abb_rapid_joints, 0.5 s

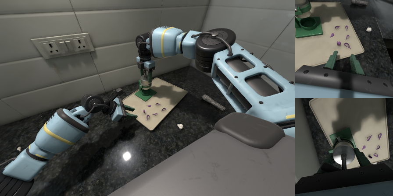R joints 126 24 -118 50 -67 81 99, 659 -278 150, 1 -1 -100, -98 -22 -1, 65. L joints 80 11 -64 85 -98 64 -37, 490 -119 77, -6 -73 -68, -100 10 -1, 40. Torso joints 439. Base. Head -27 45. Camera 168 -37 513, 63 -32 -71, -46 -89 0
T_ROB_R: MoveAbsJ [126.2,23.8,-118.0,50.2,-66.7,81.0,99.2], vmax, fine, tool0;
T_ROB_R: g_MoveTo 65.2;
T_ROB_L: MoveAbsJ [80.4,11.1,-64.3,84.8,-98.1,63.6,-36.8], vmax, fine, tool0;
T_ROB_L: g_MoveTo 40.1;
Set_torso [439.1];
Set_base [0.0,0.0,0.0];
Set_head [-27.1,45.0];

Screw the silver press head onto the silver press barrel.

T_ROB_R: MoveAbsJ [129.0,22.9,-124.0,51.0,-61.4,78.4,147.9], vmax, fine, tool0;
T_ROB_R: g_MoveTo 60.2;
T_ROB_L: MoveAbsJ [80.8,11.2,-64.2,85.2,-98.2,63.8,-36.4], vmax, fine, tool0;
Set_torso [436.8];
